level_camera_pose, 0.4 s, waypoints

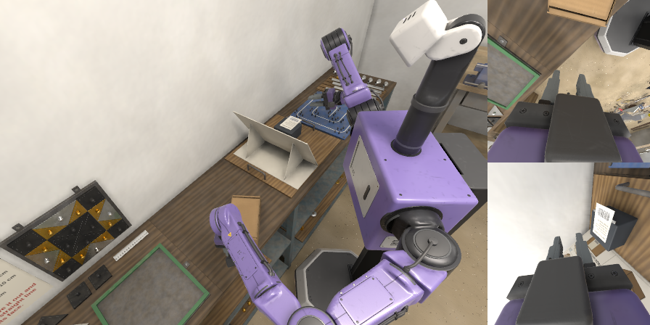R 293 743 1135, -81 34 47, 29 94 -17, 28. L -103 812 366, 0 100 0, 99 0 -10, 35. Base. Camera 976, -6 72 69, 100 9 0
R573686534419534547529594483028 L474703341500600500599500490035 B500500500

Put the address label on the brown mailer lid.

R577719534419534548529594483028
